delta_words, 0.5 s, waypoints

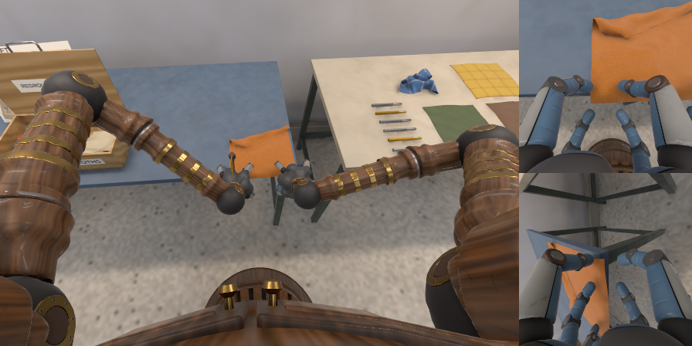R 124 789 466, -4 74 67, -68 47 -56, 67, tips 0 -43 179, 43 0 179, 0 43 178, -43 0 179. L -91 790 449, -4 74 67, 68 -47 57, 70, tips 0 45 179, 44 0 179, 0 -45 179, -45 0 179. Base. Camera 793, 0 86 52, 100 0 0

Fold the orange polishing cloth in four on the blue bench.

R left 4 down 3 away 6 close 1t500500500i500500500m500500500r500500500 L left 1 down 1 away 1 close 1t500500500m500500500r500500500 B500500500
